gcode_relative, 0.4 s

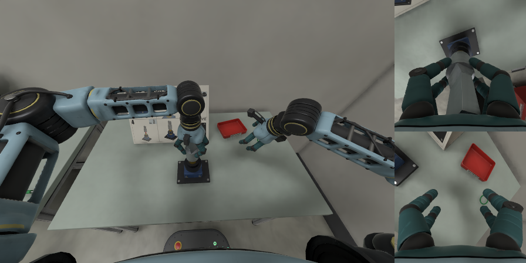R 451 -240 198, 46 9 -88, 67 -69 28, 79, tips 19 -48 131, 19 48 131, -19 48 131, -19 -48 131. L 402 1 196, 0 0 -100, -33 -94 0, 29, tips 19 22 130, 19 -22 130, -19 -23 130, -19 23 130. Base. Camera 133 -6 606, 65 -3 -76, -5 -100 0

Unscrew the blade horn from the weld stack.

T1 G91 G1 X0.0 Y0.0 Z0.0 A0.0 B0.0 C0.0 S79.9
T2 G91 G1 X0.0 Y1.0 Z-0.8 A0.1 B0.1 C-3.0 S30.9
T2 M100 (thumb) 0.5 26.5 10.7
T2 M100 (index) 0.0 -38.1 19.1
T2 M100 (middle) 0.0 -38.6 19.8
T2 M100 (ring) 0.0 39.0 20.0
